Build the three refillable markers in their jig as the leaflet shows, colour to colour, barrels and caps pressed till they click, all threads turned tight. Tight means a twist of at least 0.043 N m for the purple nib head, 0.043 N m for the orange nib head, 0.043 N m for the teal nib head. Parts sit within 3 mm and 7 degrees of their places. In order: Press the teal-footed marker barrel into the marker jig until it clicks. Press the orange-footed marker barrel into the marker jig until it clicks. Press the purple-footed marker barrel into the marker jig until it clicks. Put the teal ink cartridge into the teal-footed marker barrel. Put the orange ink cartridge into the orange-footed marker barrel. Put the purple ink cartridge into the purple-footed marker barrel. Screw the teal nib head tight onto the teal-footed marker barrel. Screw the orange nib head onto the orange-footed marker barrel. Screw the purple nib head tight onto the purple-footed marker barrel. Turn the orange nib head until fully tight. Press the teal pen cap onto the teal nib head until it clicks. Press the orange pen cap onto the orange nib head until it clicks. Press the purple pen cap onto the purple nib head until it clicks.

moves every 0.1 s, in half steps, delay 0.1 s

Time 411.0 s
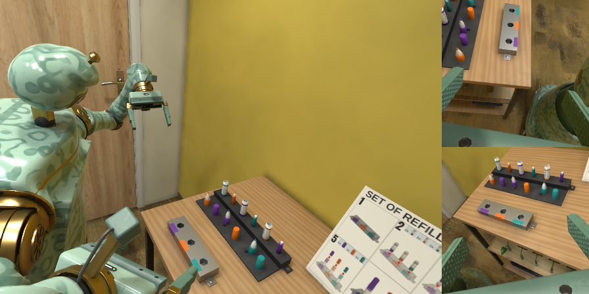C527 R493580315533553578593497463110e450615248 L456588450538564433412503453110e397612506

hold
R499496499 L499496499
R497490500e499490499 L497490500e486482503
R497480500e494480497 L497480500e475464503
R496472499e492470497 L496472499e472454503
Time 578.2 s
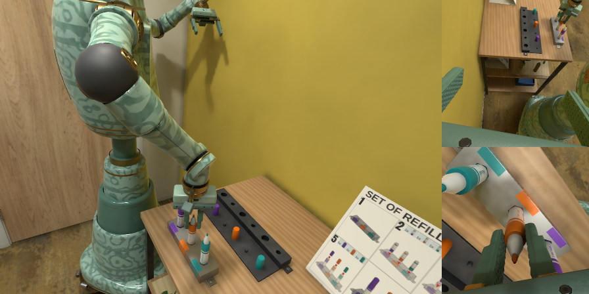C527 R500632380501600499400501505023e463522351 L493516562534564431409503458110e419523620

R500500500503610500500
R500500500503610500500
R500500500503610500500
R500500500503610500500
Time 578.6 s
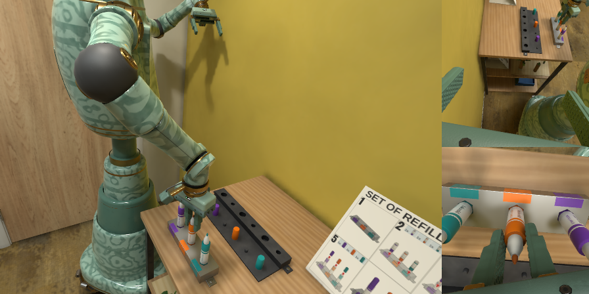C527 R500632380501600499434502575023e463522351 L493516562534564431409503458110e419523620

R500500500503610500500
R500500500503610500500
R499500499504610501500
R499500499504610501500
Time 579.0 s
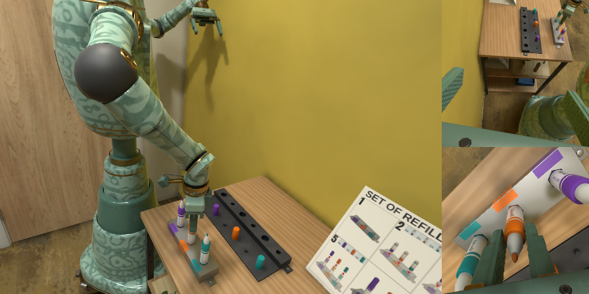C527 R500632380501600499508501600023e463522351 L493516562534564431409503458110e419523620

R500498500503602500500
R500498503501566499500
hold
R499500501
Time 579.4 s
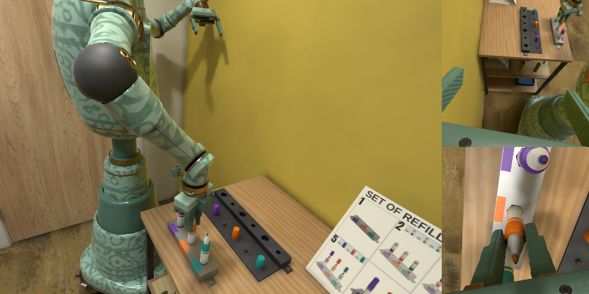C527 R500632380502600499554500584023e462522351 L493516562534564431409503458110e419523620

hold
R500500500501500501513
hold
R500500500500500500500
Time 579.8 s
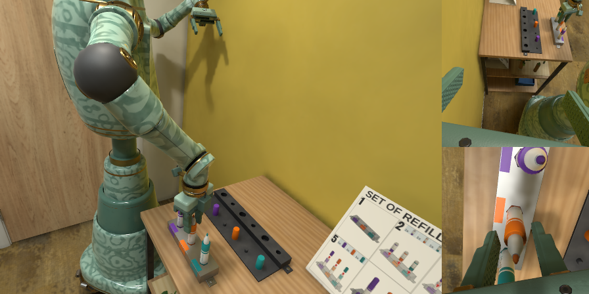C527 R500632380501600499554500584036e463522351 L493516562534564431409503458110e419523620

hold
R499496501500496500504
R499484501503478506500
R500468500504456510500
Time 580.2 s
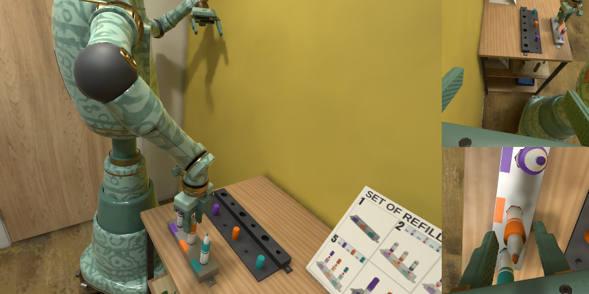C527 R500632380501600499552500585040e463522351 L493516562534564431409503458110e419523620

R504456499506436514500
R511450497504424518500
R523456494503420520500
R533468490499420521500
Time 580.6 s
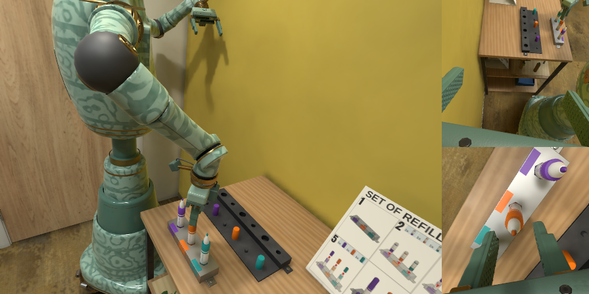C527 R502622379487599500500500600040e464519351 L493516562534564431409503458110e419523620

R541488487496420521500
R548504486493418518500
R549514484489418517500
R548520483484420516500
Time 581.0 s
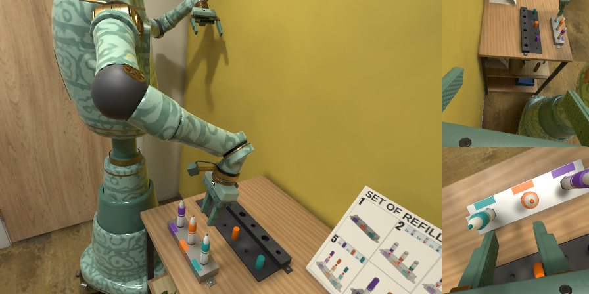C527 R512621377476596485444499583040e468535356 L493516562534564431409503458110e419523620

R549524482483420514500
R552526482480418511500
R552528482479418507500
R554528483479418504500
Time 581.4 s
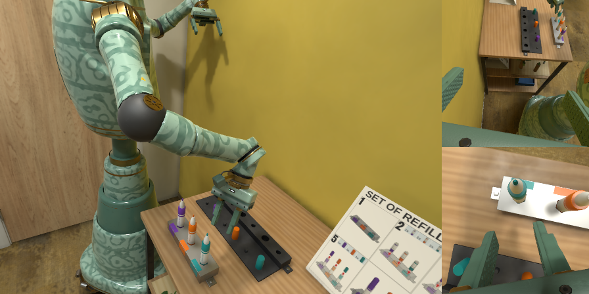C527 R523626373483590461408499538040e474547365 L493516562534564431409503458110e419523620

R554528483476420501500
R558526484475420497500
R561526487476418493500
R562524489477418492500
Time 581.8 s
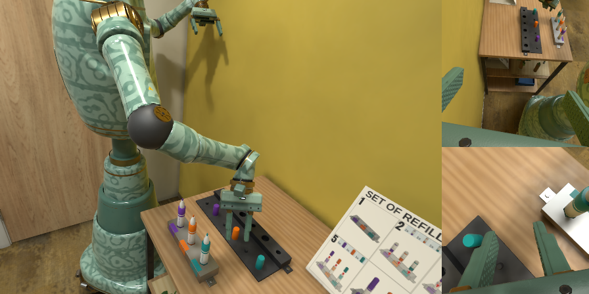C527 R536632370510582444402499481040e475552368 L493516562534564431409503458110e419523620

R562522491480418489500
R562518494482420487500
R554514497486432486500
R542508500490446487500
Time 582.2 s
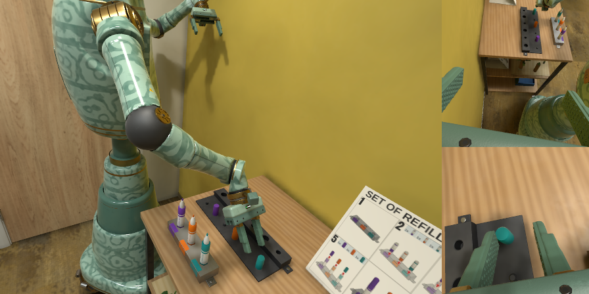C527 R547635369541574447422498437040e475551368 L493516562534564431409503458110e419523620

R523504500494468492500
R508500500
R500500500
hold
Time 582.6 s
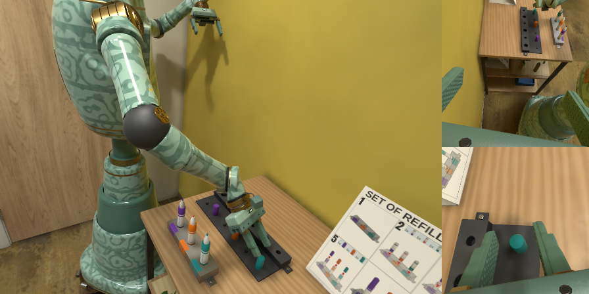C527 R551636368554570454436499424040e474551367 L493516562534564431409503458110e419523620

R500504500
R507522499
R514540497499500499500
R510550496
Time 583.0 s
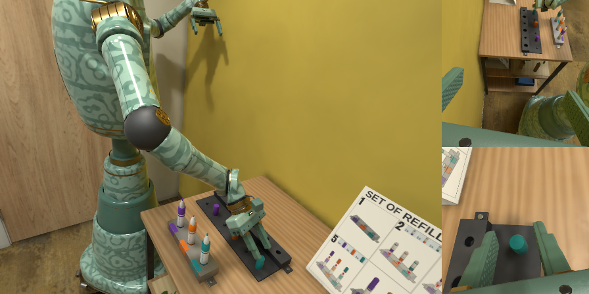C527 R552639368554570454436499423040e474552368 L493516562534564431409503458110e419523620

R501550499
R497540500
R497528500
R500514500
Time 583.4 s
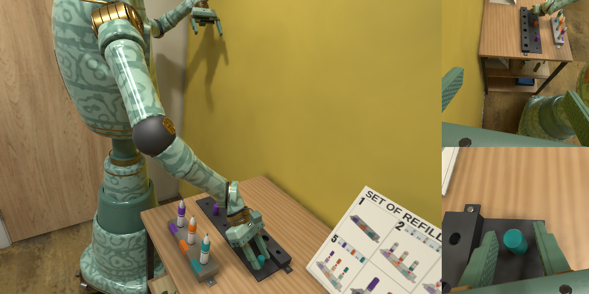C527 R553649368554570453436499423040e476559375 L493516562534564431409503458110e419523620

hold
R500500500
R497500500500500500460
hold
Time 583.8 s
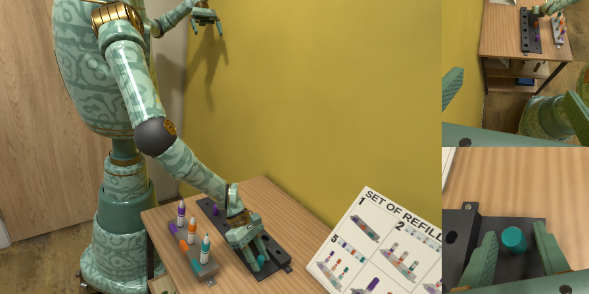C527 R553650368554570453436499423036e476560376 L493516562534564431409503458110e419523620

hold
hold
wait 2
R499468499500502500500
R496436499500504500500
